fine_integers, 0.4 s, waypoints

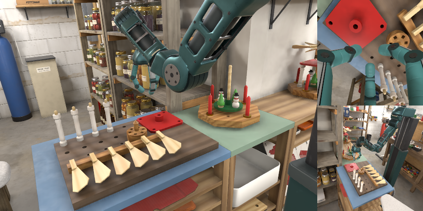R 532 91 975, 0 0 -100, -48 88 0, 34, tips 0 -25 152, 22 13 152, -22 13 153. Base. Camera -216 317 1213, 88 -30 -36, -35 -94 -6
53173,9064,97545,-7842,30396,57,3365,0,-2497,15234,2180,1259,15237,-2185,1261,15267,0,0,0

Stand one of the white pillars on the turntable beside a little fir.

55929,19094,98203,-8791,30126,75,3413,0,-2505,15233,2185,1271,15223,-2190,1274,15253,-1,0,3
